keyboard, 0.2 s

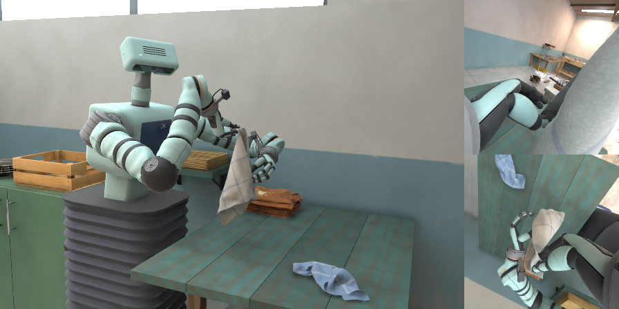R 18 143 1349, 73 15 67, -13 99 -8, 0, tips 11 33 106, 18 41 105, 3 43 107. L 69 283 1307, -71 48 -51, -58 0 81, 23, tips 13 -22 104, 18 -57 106, 4 -57 105. Base. Camera 1324, 0 16 99, 100 -3 0

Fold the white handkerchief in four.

L> f4 s6 x1
